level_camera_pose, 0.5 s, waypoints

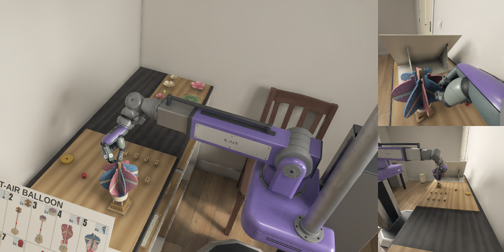R -159 818 761, 21 87 -45, -89 -2 -45, 0, tips 15 41 122, 24 55 121, 7 54 123, -8 29 64, -17 31 56. Base. Camera 1026, 8 63 78, 99 -13 0
R460704440521587455411498455000t500500500i500500500m500500500r500500500l500500500 B500500500

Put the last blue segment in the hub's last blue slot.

R460705440522587455412498453003t500497500i500502500m500502500l501500501
